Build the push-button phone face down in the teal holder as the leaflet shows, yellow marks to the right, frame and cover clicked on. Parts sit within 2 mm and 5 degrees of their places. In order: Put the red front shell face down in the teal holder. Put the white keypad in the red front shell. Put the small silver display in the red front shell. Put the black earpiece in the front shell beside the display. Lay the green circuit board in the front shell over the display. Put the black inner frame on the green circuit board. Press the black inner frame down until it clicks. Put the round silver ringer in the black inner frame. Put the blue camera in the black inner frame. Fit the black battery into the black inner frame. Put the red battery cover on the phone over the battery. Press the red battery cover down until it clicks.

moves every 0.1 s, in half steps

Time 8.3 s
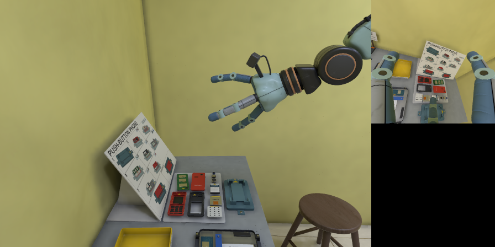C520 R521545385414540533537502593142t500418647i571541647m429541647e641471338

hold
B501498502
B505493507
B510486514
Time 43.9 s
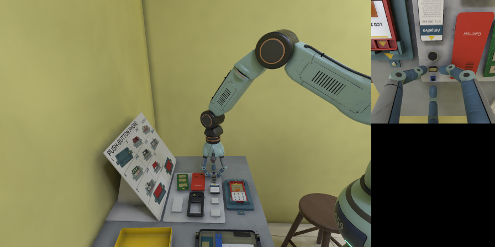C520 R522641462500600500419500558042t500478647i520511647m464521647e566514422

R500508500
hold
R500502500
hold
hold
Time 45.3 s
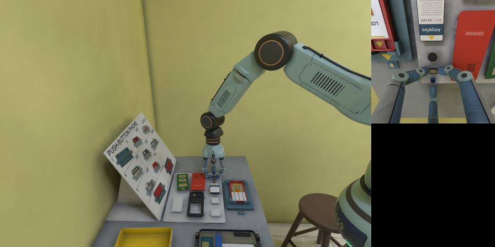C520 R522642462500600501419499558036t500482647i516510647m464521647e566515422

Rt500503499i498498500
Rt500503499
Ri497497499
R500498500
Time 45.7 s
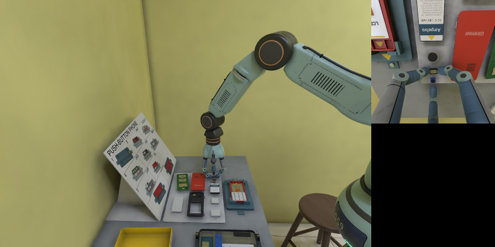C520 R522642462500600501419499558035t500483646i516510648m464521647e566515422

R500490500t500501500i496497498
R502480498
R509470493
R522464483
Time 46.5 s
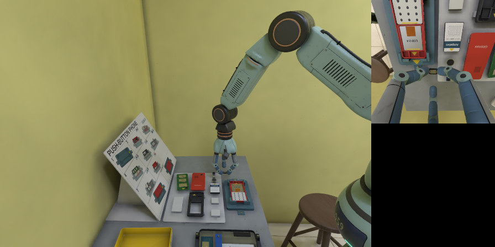C520 R535633452499600501419499558035t500482647i515509647m464521647e574502415

R550510462
R537518474
R520518486
R507514495
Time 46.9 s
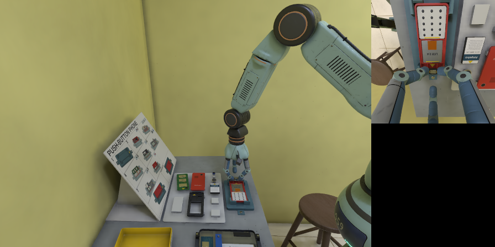C520 R543635446500600501419499558035t500482647i515509647m464521647e575499413

hold
R500504500
hold
hold
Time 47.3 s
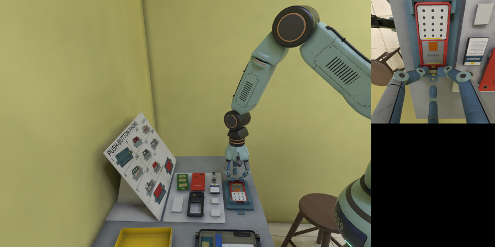C520 R543637446500600501419499558035t500482647i515509647m464521647e575500414

hold
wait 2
R498504500498494500500
R498508500498488500500
R500506500
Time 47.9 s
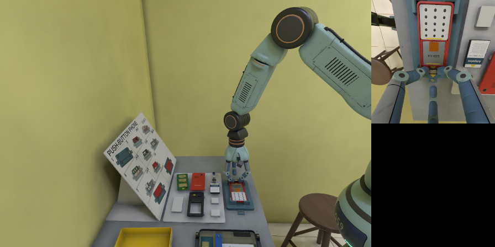C520 R543638446500600500416500554035t500482647i515509647m464521647e574501414

hold
hold
Rt500498499i502501500
hold
Rt500498499
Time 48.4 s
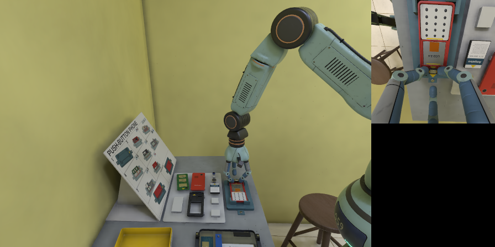C520 R543638446500600500416500554037t500481646i516510647m464521647e574501415

Rt500497500i502501500
Rt500496501i502501500
Ri502501500
Rt500499500i502501500
hold
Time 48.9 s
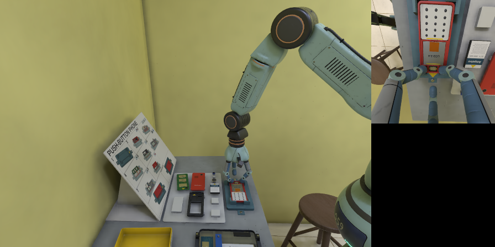C520 R543638446500600500416500554042t500477647i519511647m464521647e574501415

hold
R496490500500498500500t500484500i515508500m502499500
R490480501500496500500t500472500i525514500m492504500
R470474503500490500500t500470500i527515500m487507500
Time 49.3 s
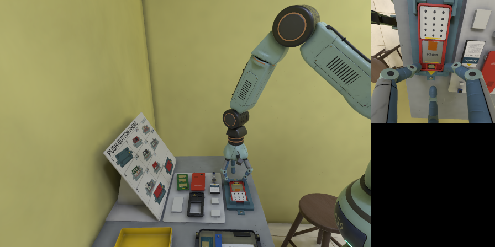C520 R541635446500600500415500552068t500458647i534520648m462522647e575500414

R448476506500484500500
R422480507500476500500i510505499
R404486509500470500500i504502499m497502500
R396490510500468500500
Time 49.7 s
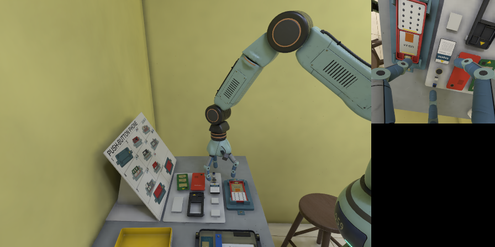C520 R523631448500600500406500534095t500445647i548528647m452528647e571503412

R396496510500468502500
R397500512500468502500
R395504512500468502500
R398510510500468502500
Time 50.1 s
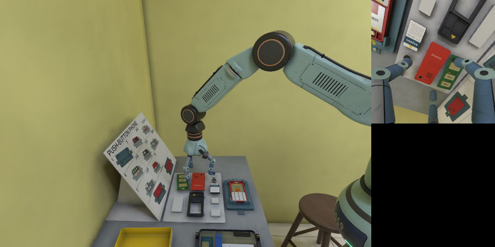C520 R501631450500600500401500511095t500445647i548528647m452528647e561515414

R404514509502470502500
R423518509502476502500
R442520507500482502500
R466520504500490502500
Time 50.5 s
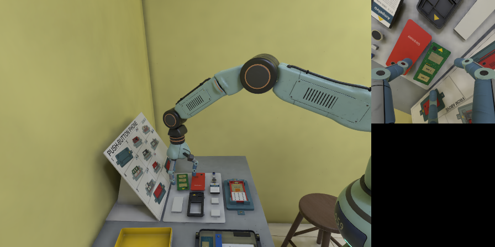C520 R486635452500600500400500494095t500445647i548528647m452528647e553530415

R484516502500496502500
R494508501
hold
hold
hold
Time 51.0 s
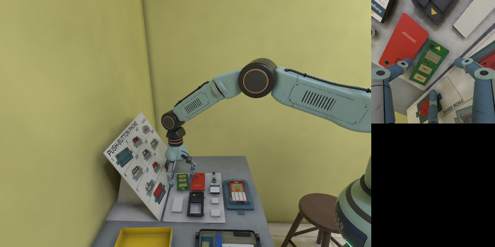C520 R484636452499600500400499493095t500445647i548528647m452528647e552533415

Ri481489500m519489500
Ri480488501m521488501
Ri480489500m520488500
Ri486492499m513492499
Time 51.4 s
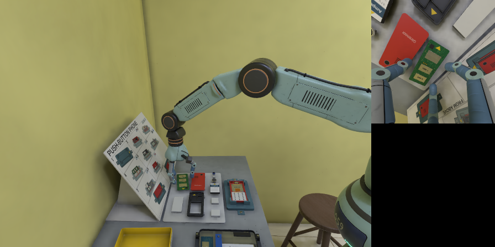C520 R484636452499600500400499493066t500445647i529517647m471517648e552533415

hold
hold
Ri498499500m502499500
hold
hold
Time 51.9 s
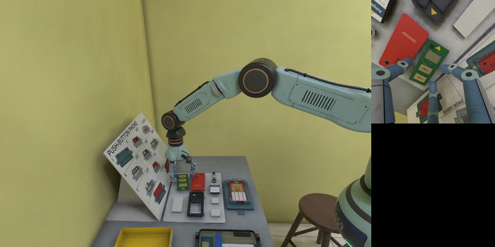C520 R484636452499600500400499493057t500445647i523513647m477513647e552533415

R496508500
R492514501
R490518501
R490514501
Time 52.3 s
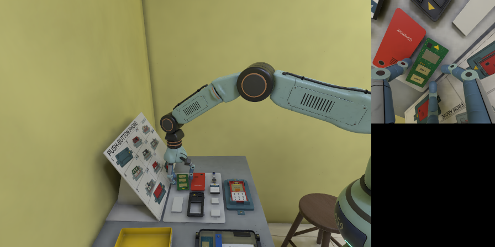C520 R483639453499600500400500493056t500445647i523513647m477513647e551536416

R494512501500502500500
R496508500
R492508499t500501500
R488508499
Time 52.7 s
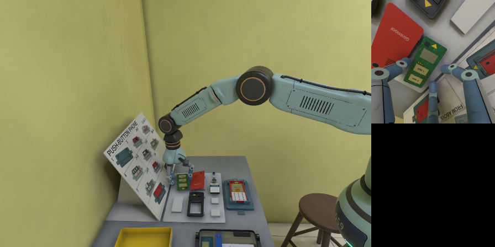C520 R481640452500600500400500494057t500443646i523513647m477513647e550539416

R490506499
R496500500
R504498502
R510500501
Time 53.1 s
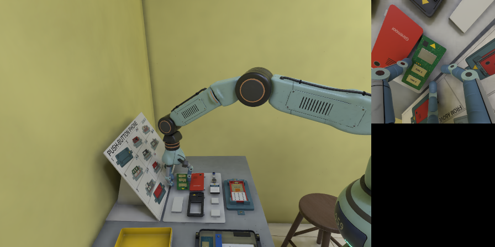C520 R481641453499600500400499494057t500444646i523513647m477513647e550540416

R508504501
R502508500
R500510500
hold
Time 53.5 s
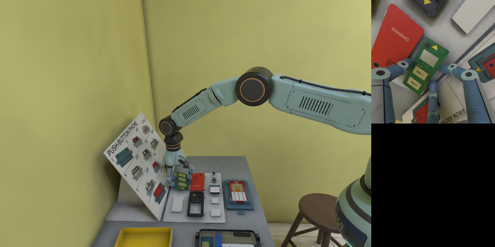C520 R482642453500600500400500494055t500446646i523513647m477513647e550539416

R502504500
hold
hold
hold
R500496500
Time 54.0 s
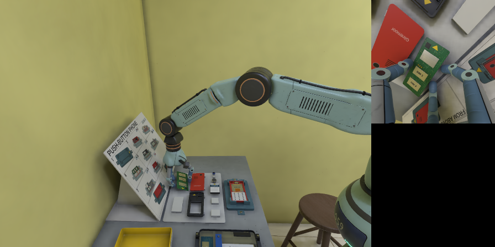C520 R482642453500600500400500494055t500447646i523513647m477513647e550540416

R500488500
R500478500
R500474500
R500480500
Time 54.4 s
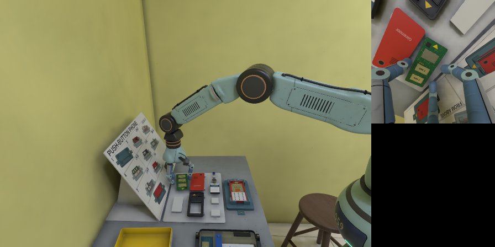C520 R482638452499600500400499494056t500445646i523513647m477513647e551537416

R500486500
hold
R500498500
hold
hold
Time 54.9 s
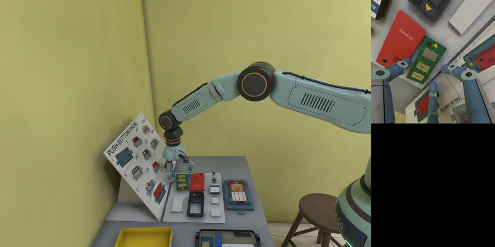C520 R482636453499600500400499494056t500445646i523513647m477513647e551536415

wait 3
R500508500
R498516500
R498518500
R498516500502500498500
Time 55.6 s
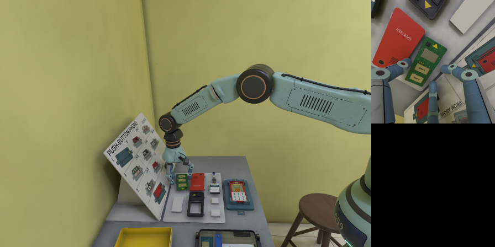C520 R482639453500600500400500494056t500445646i523513647m477513647e551538416

R498510500
R498508500
R494504501
R490500499
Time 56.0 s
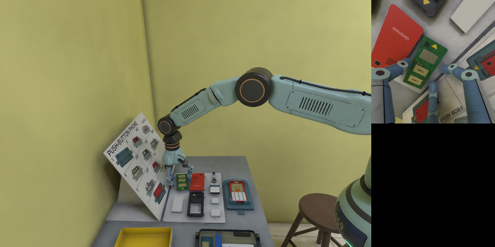C520 R481641453501600501400501494056t500445646i523513647m477513647e550540416

R490500499
hold
R506500501
R512500501
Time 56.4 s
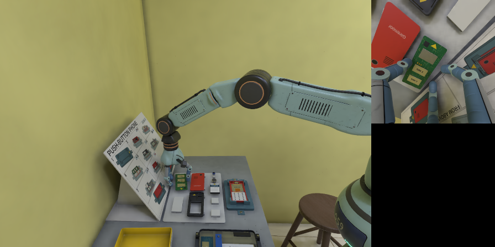C520 R480641452501600501400501494056t500444646i523513647m477513647e550541416

R508504501
R502508500
R500508500
R500506500
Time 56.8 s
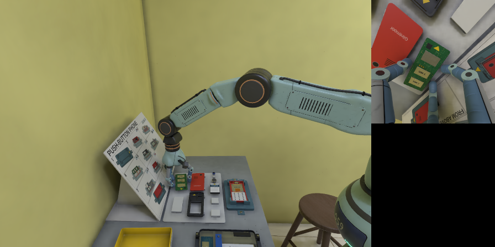C520 R481642453500600501400500494056t500444646i523513647m477513647e550540416

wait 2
Rt500503500
hold
Rt500503500
Rt500504500
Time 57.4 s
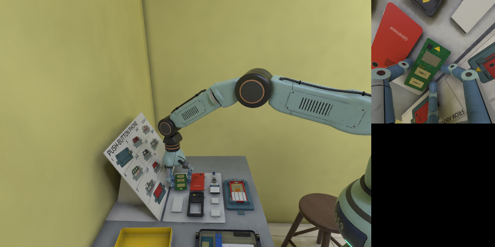C520 R481642453500600501400500494055t500447646i523513647m477513647e550540416

hold
Rt500503500
hold
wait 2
R500490500
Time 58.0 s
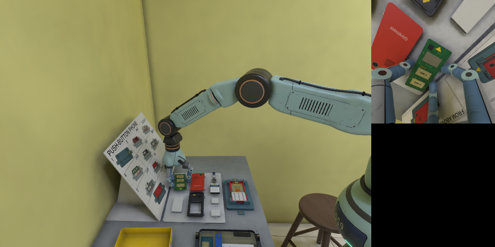C520 R481642453500600501400500494053t500450647i523513647m477513647e550540416

R502480500500502500500
R510470497500512500500t500503500
R519470494500526500500t500504500
R527474491500540500500
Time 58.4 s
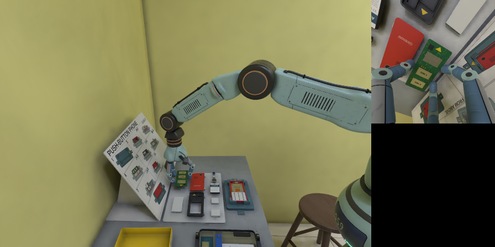C520 R484636452500600501400500508052t500451647i523514647m477514647e551534415

R533480488500550500500t500504500
R537486488500554498500
R537490488500554498500
R537492488500554500500
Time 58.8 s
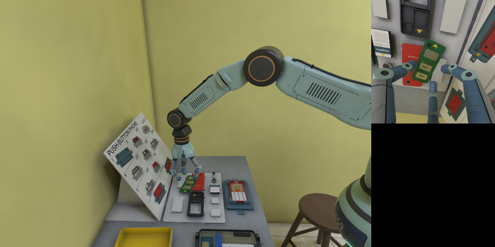C520 R492633449501600501411500546050t500454647i523514647m477513647e555525413

R537492488500552500500t500499500
R537492488500554500500
R535494488500552500500
R537496488498554500500
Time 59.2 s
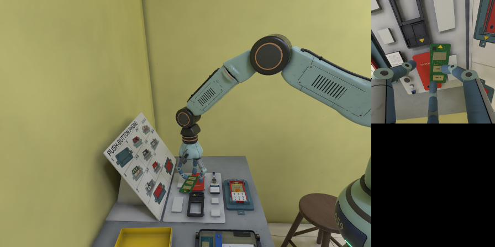C520 R499632446500600500433500574051t500454647i523513647m477513647e559517412

R537496488498554498500
R537496490500552498500
R537496488500552500500
R537496488500554500500
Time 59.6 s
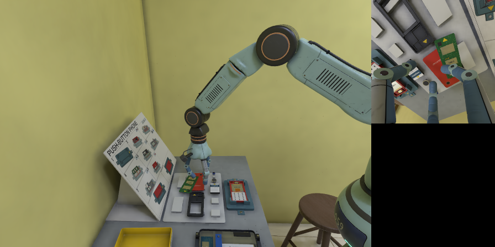C520 R508631443500600499472501596051t500453647i523513647m477513647e563511410

R539498488500554498500
R537500488500554498500
R537500488500554500500
R537498488500554500500
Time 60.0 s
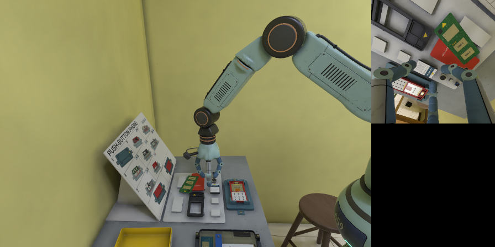C520 R516631441500600499513501599051t500453647i523513647m477513647e566506409

R537498488500552500500
R537500488500554500500
R537500488500554500500
R537502488500554500500
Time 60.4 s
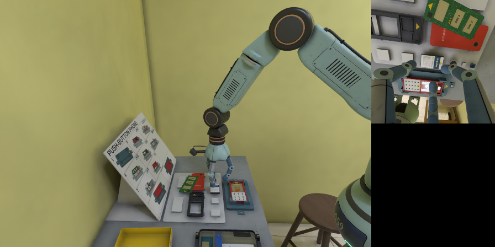C520 R524631438499600499551501586051t500453647i523513647m477513647e570501408

R537502488500554498500
R537502488500552498500
R537502488500552500500
R537502488500554500500
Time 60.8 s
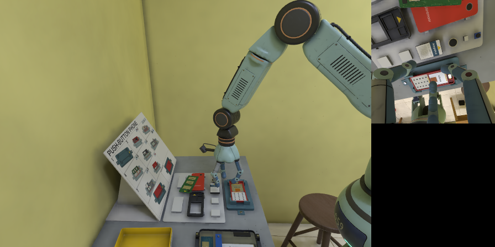C520 R532631435499600499581502559051t500453647i523513647m477513647e573498407

R537504488500552500500
R537506488500552500500
R537506488500552498500
R537508488500552498500
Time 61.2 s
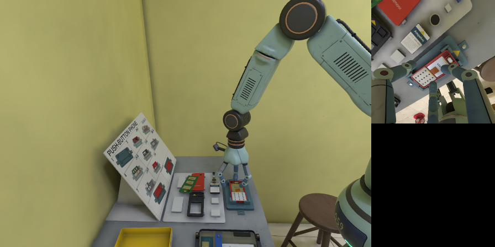C520 R539632433498600500596502527051t500453647i523513647m477513647e576495406

R535510490500550500500
R529510491502542500500
R521512494502532500500
R511514495500518500500
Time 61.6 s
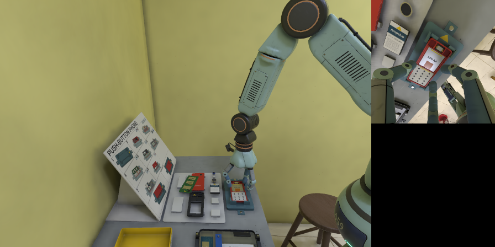C520 R546635431498600501600502493051t500453647i523513647m477513647e577494406

R506516497500508500500
R502510500500502500500
hold
hold
hold
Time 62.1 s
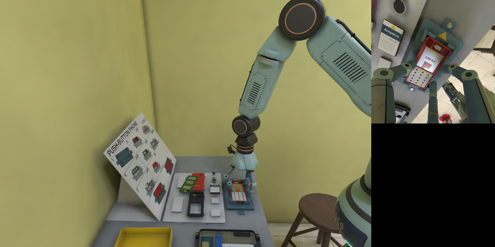C520 R546637430498600501600502492051t500453647i523513647m477513647e576496406

hold
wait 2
R502502498498500500500
R502504496496502500500
hold
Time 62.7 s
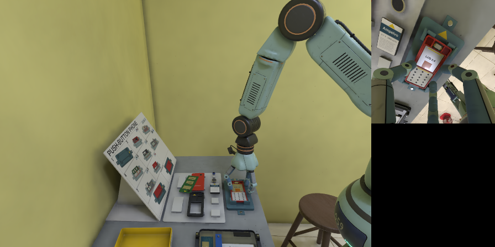C520 R547637430498600499600502491051t500453647i523513647m477513647e575496407

hold
R502500500
hold
R500500500
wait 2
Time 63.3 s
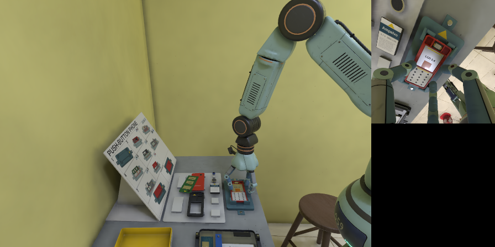C520 R547637430498600499600502491051t500453647i523513647m477513647e575496407

hold
R500490500500498500500
R496480500500494500500
R488478503500480500500
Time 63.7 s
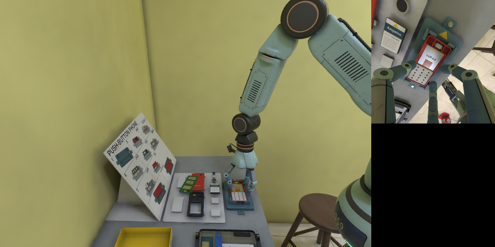C520 R546635430498600499600502495051t500453647i523513647m477513647e577495406

R479482506500464500500
R471486509498452502500
R465490510498444502500
R463492510498440502500
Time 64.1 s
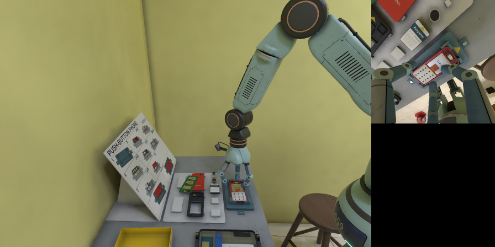C520 R539632432498600497595503532051t500453647i523513647m477513647e576495406

R459494511498438502500
R461494510498438502500
R463496510498438502500
R463498512498438502500
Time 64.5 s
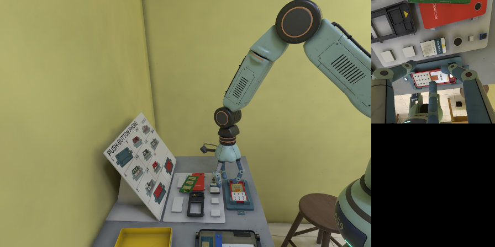C520 R531631434498600495570504571051t500453647i523513647m477513647e574497407

R461498512496440502500
R461498510496438500500
R461498510498440500500
R461500510498438500500
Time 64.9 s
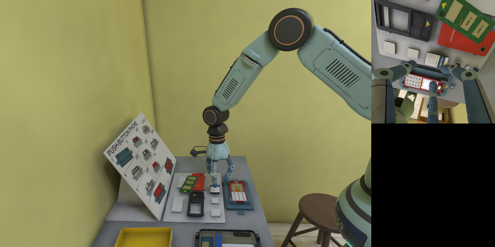C520 R524630436501600493536506593051t500453647i523513647m477513647e570502409

R461500510498438502500
R461502510498438500500
R461502510498438500500
R463502510496440500500
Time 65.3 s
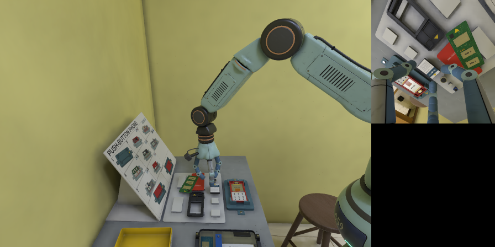C520 R514630439504600493484508598051t500453647i523513647m477513647e565507410

R463502510496438500500
R461504510498438500500
R461506510500440498500
R461506510500440498500
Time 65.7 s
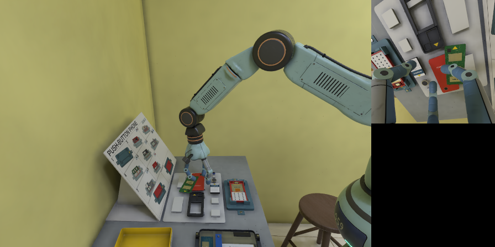C520 R506631441509599494441510580051t500453647i523513647m477513647e560514411

R461506510498440498500
R463508510498440498500
R465510508498442500500
R471512507500452500500
